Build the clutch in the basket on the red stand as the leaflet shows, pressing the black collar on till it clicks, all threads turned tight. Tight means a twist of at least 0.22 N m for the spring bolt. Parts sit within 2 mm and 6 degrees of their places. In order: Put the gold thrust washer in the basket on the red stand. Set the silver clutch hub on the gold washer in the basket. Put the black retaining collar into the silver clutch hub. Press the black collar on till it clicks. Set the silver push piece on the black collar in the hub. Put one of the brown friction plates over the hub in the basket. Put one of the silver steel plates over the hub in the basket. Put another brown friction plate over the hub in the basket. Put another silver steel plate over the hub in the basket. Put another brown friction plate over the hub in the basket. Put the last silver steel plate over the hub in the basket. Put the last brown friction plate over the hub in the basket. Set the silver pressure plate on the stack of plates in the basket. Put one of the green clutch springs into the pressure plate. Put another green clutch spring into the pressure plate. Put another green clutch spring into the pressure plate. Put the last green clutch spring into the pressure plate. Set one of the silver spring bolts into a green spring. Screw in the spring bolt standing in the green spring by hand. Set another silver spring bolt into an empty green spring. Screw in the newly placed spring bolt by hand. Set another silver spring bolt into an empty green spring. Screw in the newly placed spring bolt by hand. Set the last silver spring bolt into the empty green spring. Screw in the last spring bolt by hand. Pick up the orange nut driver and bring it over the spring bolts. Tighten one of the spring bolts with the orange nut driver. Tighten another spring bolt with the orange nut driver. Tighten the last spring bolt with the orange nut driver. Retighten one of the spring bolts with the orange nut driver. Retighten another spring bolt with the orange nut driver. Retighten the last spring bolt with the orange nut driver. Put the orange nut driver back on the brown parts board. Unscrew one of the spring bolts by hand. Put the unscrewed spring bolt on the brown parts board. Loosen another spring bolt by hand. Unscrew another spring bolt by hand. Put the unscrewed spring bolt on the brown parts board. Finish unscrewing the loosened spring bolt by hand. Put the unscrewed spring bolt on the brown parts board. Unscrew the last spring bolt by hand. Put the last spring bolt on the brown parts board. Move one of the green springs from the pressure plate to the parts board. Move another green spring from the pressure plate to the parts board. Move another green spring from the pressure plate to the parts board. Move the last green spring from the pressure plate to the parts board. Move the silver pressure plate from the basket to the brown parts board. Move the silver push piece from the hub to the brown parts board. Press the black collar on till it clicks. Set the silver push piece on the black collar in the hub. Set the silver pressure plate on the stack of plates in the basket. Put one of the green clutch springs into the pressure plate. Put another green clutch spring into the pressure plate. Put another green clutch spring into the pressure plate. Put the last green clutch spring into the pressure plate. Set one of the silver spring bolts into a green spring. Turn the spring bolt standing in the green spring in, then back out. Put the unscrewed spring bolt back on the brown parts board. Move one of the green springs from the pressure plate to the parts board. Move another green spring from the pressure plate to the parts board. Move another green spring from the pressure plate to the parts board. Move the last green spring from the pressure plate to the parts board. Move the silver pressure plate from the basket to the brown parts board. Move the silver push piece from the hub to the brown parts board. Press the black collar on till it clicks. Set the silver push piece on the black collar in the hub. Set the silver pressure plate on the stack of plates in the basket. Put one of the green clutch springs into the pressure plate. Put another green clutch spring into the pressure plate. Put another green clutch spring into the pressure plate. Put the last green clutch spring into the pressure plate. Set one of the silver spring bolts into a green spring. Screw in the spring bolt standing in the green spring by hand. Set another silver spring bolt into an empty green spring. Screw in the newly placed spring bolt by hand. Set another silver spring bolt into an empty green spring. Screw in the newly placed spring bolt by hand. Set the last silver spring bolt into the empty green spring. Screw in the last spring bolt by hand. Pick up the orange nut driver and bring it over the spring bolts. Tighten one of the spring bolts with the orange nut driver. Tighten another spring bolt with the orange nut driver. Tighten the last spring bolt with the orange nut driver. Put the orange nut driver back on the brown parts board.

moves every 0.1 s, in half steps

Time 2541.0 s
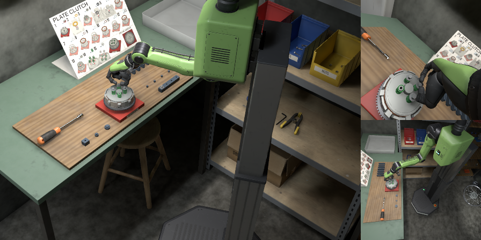C543 R450833664500600500412500548004t517533606i520560608m507544570r490541562e544789640

Rt503503499i499495499
Rt501507498i501491498
Rt500508497i501490497
Rt498507498
hold
Rt498507497i502493496
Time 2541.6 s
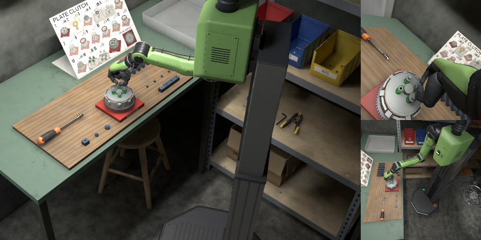C543 R450833664500600500412500548000t518535607i518556609m507544570r490541562e544789640

Rt498508497
Rt498508496i503492496
Rt498509496
Rt498509496
Ri499492496
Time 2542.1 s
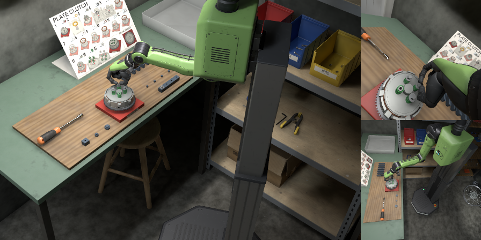C543 R450833664500600500412500548000t514536607i523555609m507544570r490541562e544789640

Ri499492496
Rt496500500i503499500
Rt495498500i504502500
Rt497498500
Rt502497500i499505500
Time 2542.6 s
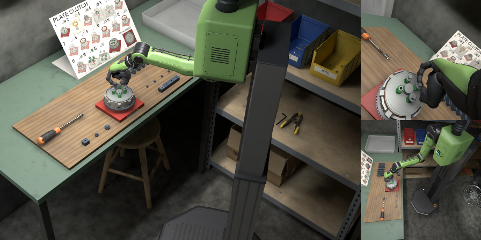C543 R450833664500600500412500548000t509536607i527556609m507544570r490541562e544789640

Rt508497499i494504499
Rt510497500i490503500
Rt508499500i493501500
Rt504502499i497497499
Rt501506498i501492498
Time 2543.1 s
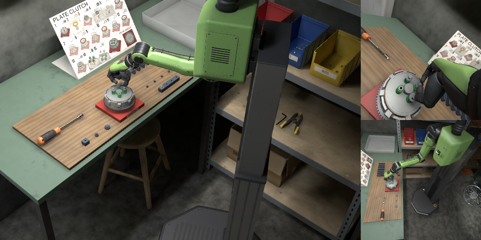C543 R450833664500600500412500548003t519533606i518559608m507544570r490541562e544789640

Rt500508497i501490497
Rt498507498i501492498
hold
hold
Rt498508496i502493496
Ri503492496
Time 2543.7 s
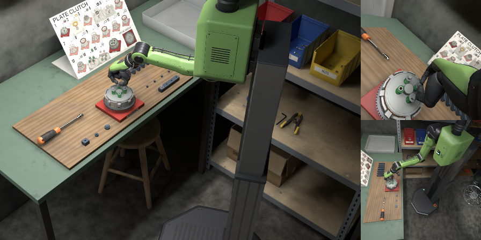C543 R450833664500600500412500548000t517535607i519556609m507544570r490541562e544789640

Rt498508496
Rt498509496
Ri500491496
Rt500509497
Rt498501500i502499499
